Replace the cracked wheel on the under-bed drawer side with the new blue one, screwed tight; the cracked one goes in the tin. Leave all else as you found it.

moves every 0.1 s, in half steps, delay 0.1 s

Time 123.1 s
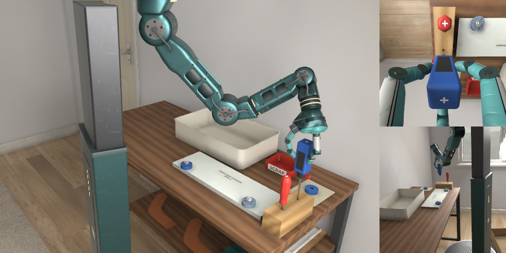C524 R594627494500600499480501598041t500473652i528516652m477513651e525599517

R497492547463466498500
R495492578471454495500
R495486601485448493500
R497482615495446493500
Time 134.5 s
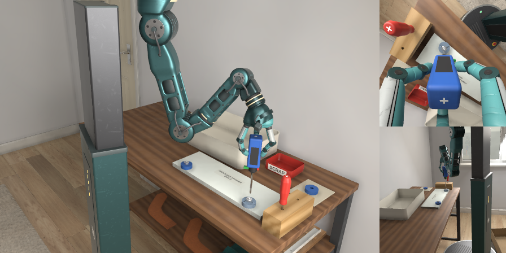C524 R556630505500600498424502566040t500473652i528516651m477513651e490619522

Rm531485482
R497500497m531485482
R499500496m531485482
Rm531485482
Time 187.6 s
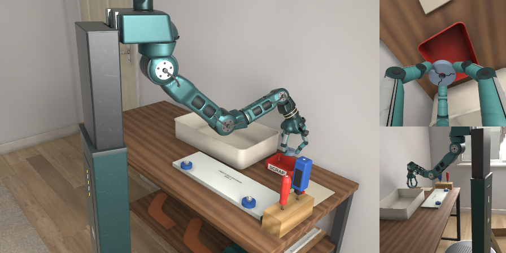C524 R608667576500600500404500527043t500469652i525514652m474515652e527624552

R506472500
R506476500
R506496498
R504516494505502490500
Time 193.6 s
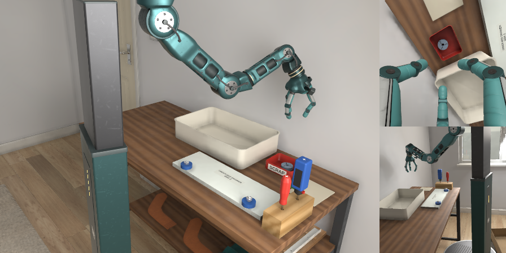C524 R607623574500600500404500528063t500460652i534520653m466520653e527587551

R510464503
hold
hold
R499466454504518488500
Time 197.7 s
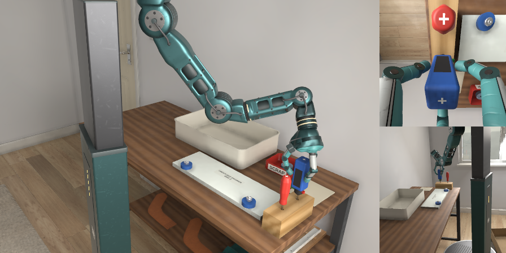C524 R594645495500600500481500598049t500467652i529517653m472516653e519598518

Rt500499500i501500500m505497500
hold
Rt500507498i491494497m507496497
Rt500520493i475486489m521488488
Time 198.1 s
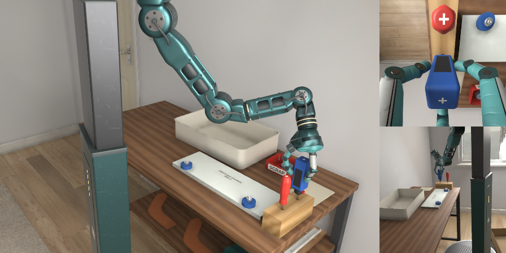C524 R594645495500600500481500598046t500466653i529517653m476514653e520598518

Rt500530486i464479478m533481477
R501490496t500531485i462478475m535480475
R499474498m533481477
R499454498i463479476
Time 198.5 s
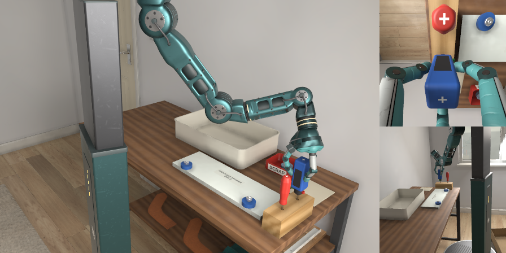C524 R594645495500600500481500598039t500470652i526515652m479512651e520598518

R497436499
R497426497
R497426497
R499434490
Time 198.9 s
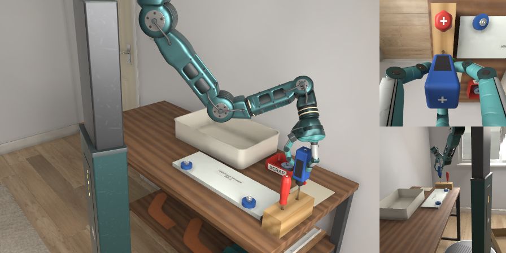C524 R594634495500600500481500598039t500470652i526515652m479512651e521596518

R505454452503510490500
R509478410505522484500
R495500387506532487500
R474516386504538499500
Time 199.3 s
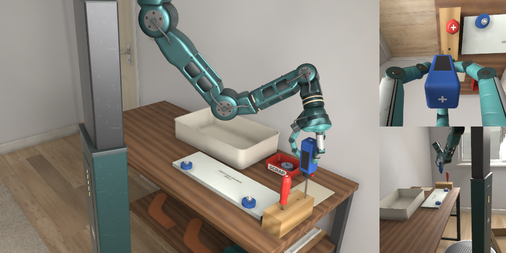C524 R596624486507600501488500599039t500470652i526515652m479512651e524593513

R446524400497540510500
R426528415491540516500m532482478
R411530431486540522500
R409530445484536522500
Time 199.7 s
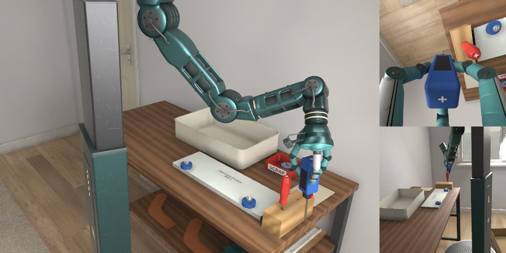C524 R587629464502600498517501599039t500470652i526515652m479512651e523591503

R438520468488522515500
hold
R493498498
R496498501
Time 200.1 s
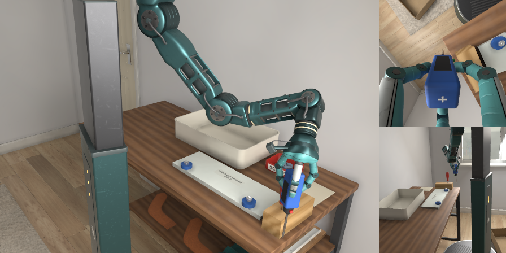C524 R574634456491599491533511594039t500470652i526515652m479512651e521593502

hold
hold
hold
hold
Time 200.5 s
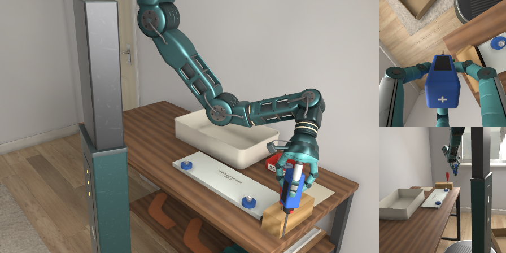C524 R574634456490599491533512594039t500470652i526515652m479512651e521593502

R494498502
Rt500530485i463478475m531482479
hold
hold
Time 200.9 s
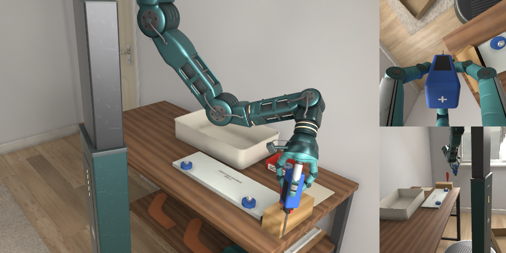C524 R574633457490599491533512594039t500470652i526515652m479512651e520593502

R460524482496518506500
R425550467493538511500
R410572466494546506500
R415578474494548500500
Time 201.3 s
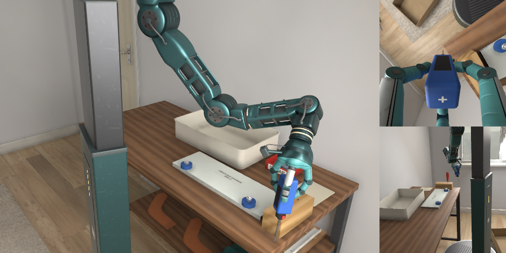C524 R567639454485598490544516588039t500470652i526515652m479512651e518594501

R421588487499548492500
R428592495503548484500
R437590503504544482500
R449580505507538483500
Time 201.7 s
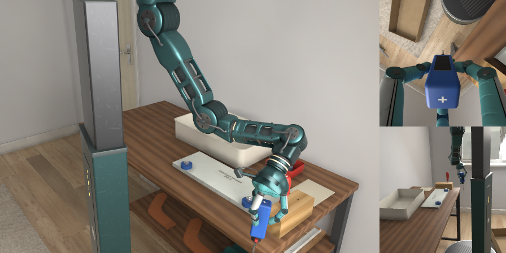C524 R551658450487599494573513567039t500470652i526515652m479512651e510599499

R464564506506530487500
R475548508507522491500
R494526513505512496500
R510506518
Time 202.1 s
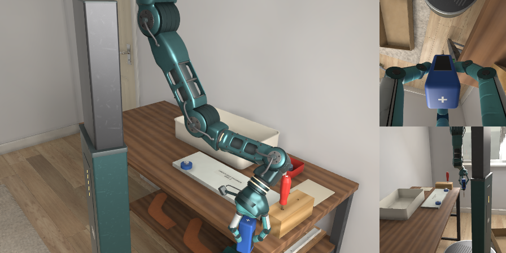C524 R544673451496600500587503549039t500470652i526515652m479512651e504602497

R517496519
R512496517
R505496509m531483480
hold
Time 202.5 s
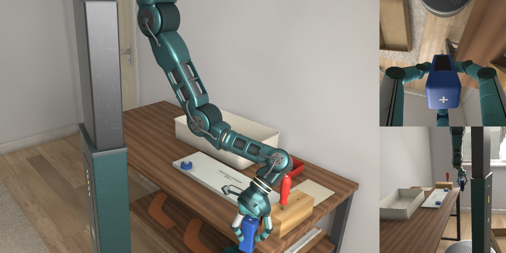C524 R547674455496600501588503547039t500470651i526515652m479512651e506601498

hold
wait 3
R496498499
hold
hold
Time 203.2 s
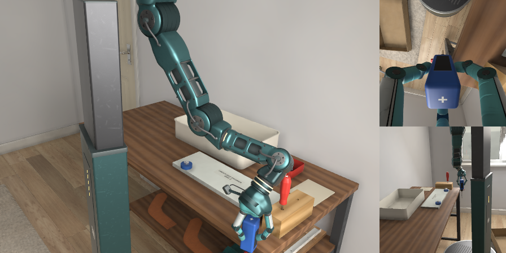C524 R548674455497600501588503547039t500470651i526515652m479512651e507601498

hold
R478496486
R466492474502496499500
R467462478501478497500
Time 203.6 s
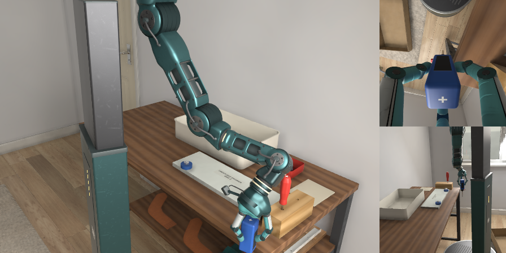C524 R546673453496600501588503547039t500470651i526515652m479512651e506601498

R477428489499460498500
R488404508499448498500
R500392525500442500500
R511390537500442500500i463478474m530483481
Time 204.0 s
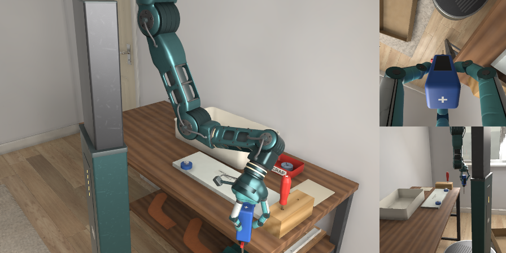C524 R542657453498600500570501572039t500470651i526515652m479512651e499606502

R519392542500442500500
R520400546502440499500
R520408552502440499500
R522422562500442500500
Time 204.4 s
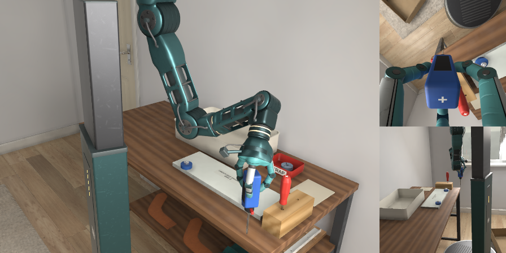C524 R547635462498600499532502595039t500470651i526515652m479512651e497608507

R522436575500442500500
R522460590502440499500
R521482605502442499500
R516496613500442500500
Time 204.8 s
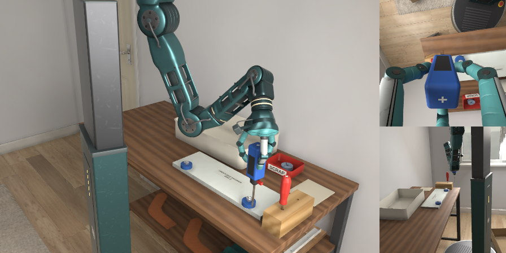C524 R553623480499600498489502599039t500470651i526515652m479512651e499609513

R510502615501442502500
R502516592501448502500
R499534564502454499500
R497532533502468499500
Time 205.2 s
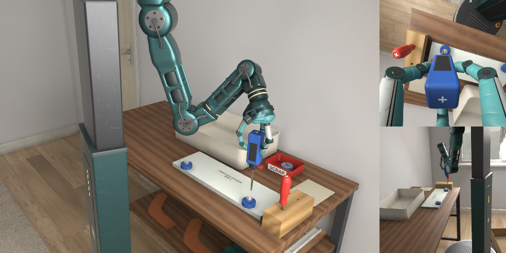C524 R555625502498600496450503587039t500470651i526515652m479512651e493611522

R497516510
hold
hold
hold
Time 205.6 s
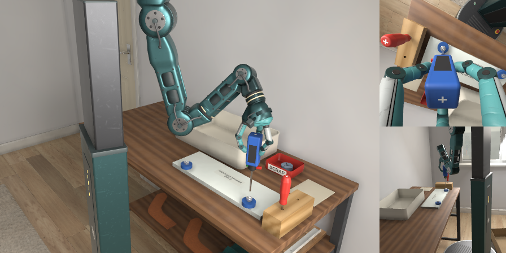C524 R555628505499600496442502581039t500470651i526515652m479512651e488613524

hold
Rt500531484m530483482
R495500493
hold
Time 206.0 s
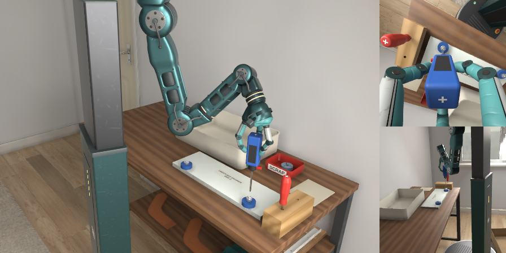C524 R555628505499600497442502581039t500470651i526515652m479512651e488613524

hold
hold
R495512498502500499500
R495520498504500499500
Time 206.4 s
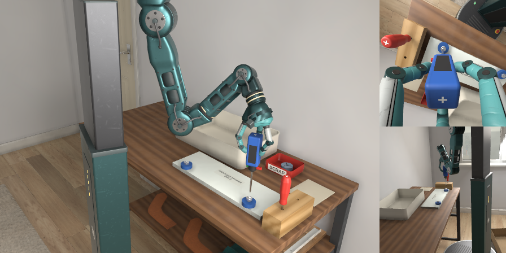C524 R555628505499600497442502582039t500470651i526515652m479512651e488613524

R494522496
R496516495502500499500
hold
hold
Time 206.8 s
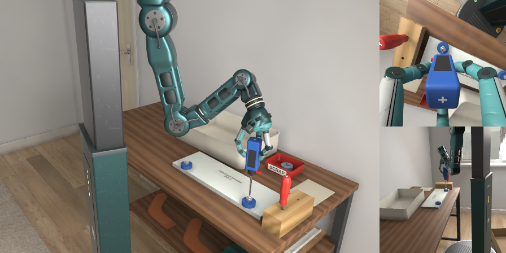C524 R555633505499600498442501581039t500470651i526515652m479512651e486613524

hold
R495504498
R495510498
R495514498
R497514497
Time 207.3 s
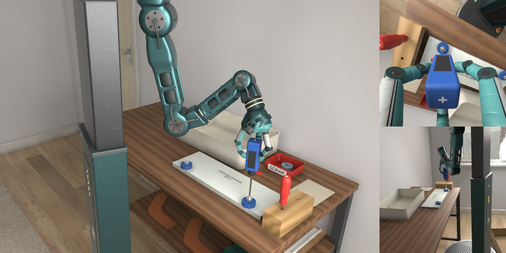C524 R555634505499600498442501581039t500470651i526515652m479512651e485614524

R497514497
R497516497
hold
R497516497
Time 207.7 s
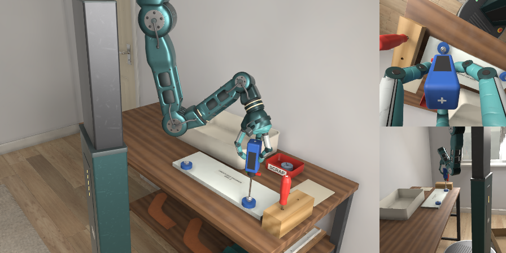C524 R555634505500600498442502581039t500470651i526515651m479512651e484614524

hold
hold
hold
hold
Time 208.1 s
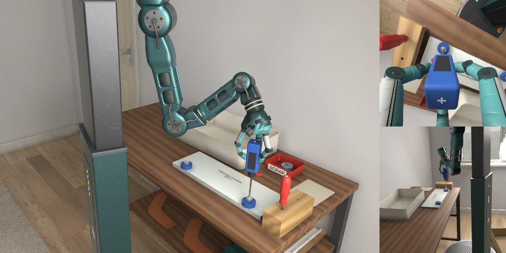C524 R555635505500600498442502581039t500470651i526515651m479512651e484614524

hold
Rm530484482
hold
R495516498
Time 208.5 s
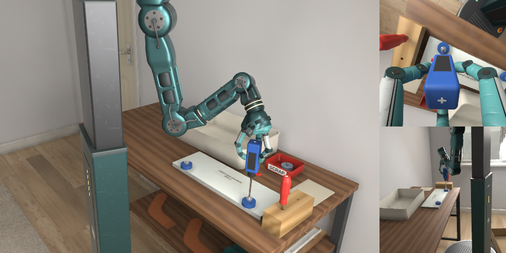C524 R555635505500600498442502581039t500470651i526515651m479512651e484614524

hold
hold
hold
hold
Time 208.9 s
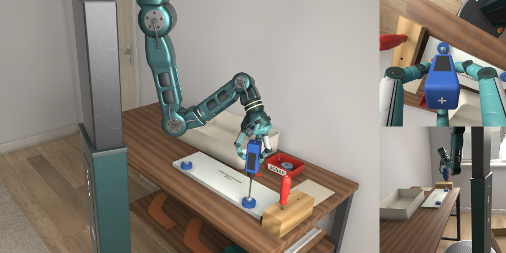C524 R555635505500600498442502581039t500470651i526515651m479512651e484614524

hold
R496516495
hold
hold
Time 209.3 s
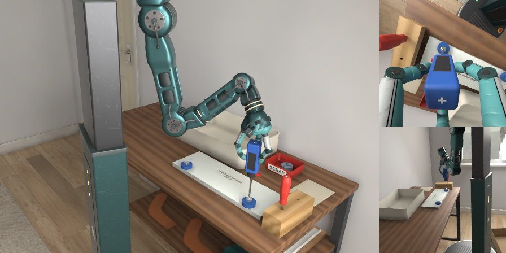C524 R555635505500600498442502581039t500470651i526515651m479512651e484614524

hold
Rm530484482
Rm530484482
R495516498m530484483
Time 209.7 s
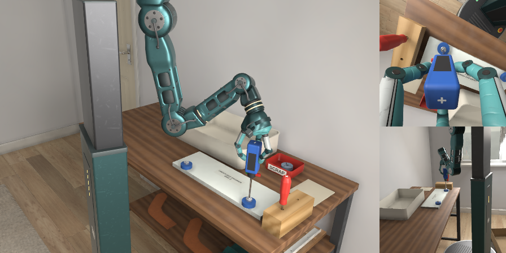C524 R555635505500600498442502581039t500470651i526515651m479512651e484614524

hold
hold
hold
hold
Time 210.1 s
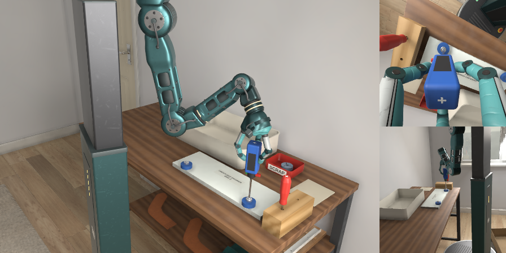C524 R555636505500600498442502581039t500470651i526515651m479512651e483614524

R497516497
hold
hold
hold
